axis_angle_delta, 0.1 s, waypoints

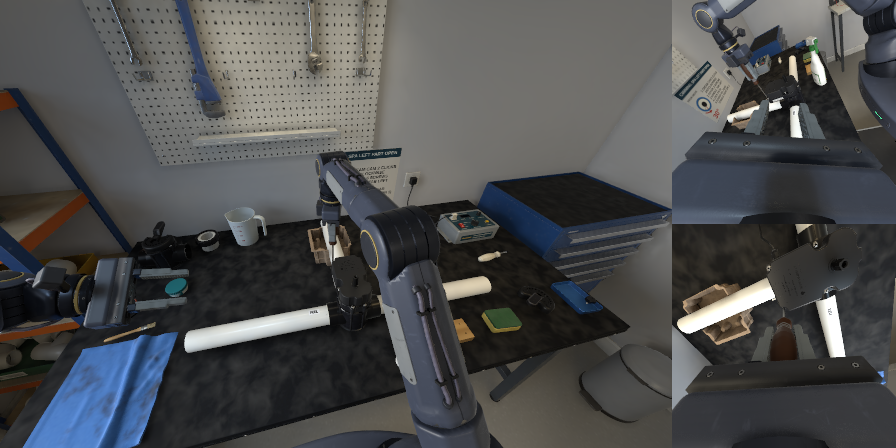R 601 -135 285, 2 0 -100, -95 31 -2, 27. L 404 210 374, 14 -94 -30, -88 3 -48, 42. Base. Camera 56 -18 745, 78 -18 -60, -23 -97 0

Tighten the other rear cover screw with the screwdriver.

right position: -0.1 0.0 -1.0; rotation: 0.01 0.02 -1.00 44.2; gripper: 0.0
left position: 0.0 -0.1 0.0; rotation: 0.34 0.78 0.52 0.9
base: 0.0 0.0 0.0
